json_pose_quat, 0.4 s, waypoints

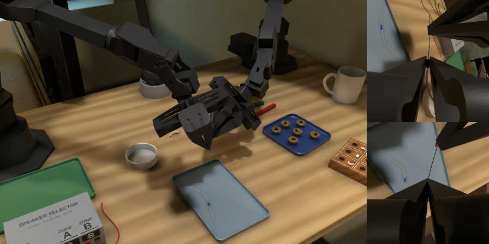R 439 -136 126, 25 30 -92, 33 87 37, 0. L 405 -96 120, 17 -88 -44, -44 -47 77, 3. Camera 850 -486 570, -67 47 -58, 58 82 0
{"right": {"position": [0.439, -0.136, 0.126], "rotation": [0.096, 0.189, 0.962, 0.173], "gripper": 0.000}, "left": {"position": [0.405, -0.096, 0.120], "rotation": [0.491, 0.837, -0.149, 0.191], "gripper": 0.003}}

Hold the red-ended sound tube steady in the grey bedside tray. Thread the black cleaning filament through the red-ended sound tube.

{"right": {"position": [0.431, -0.128, 0.126], "rotation": [0.104, 0.187, 0.963, 0.164]}, "left": {"position": [0.405, -0.097, 0.119], "rotation": [0.491, 0.837, -0.149, 0.190], "gripper": 0.000}}
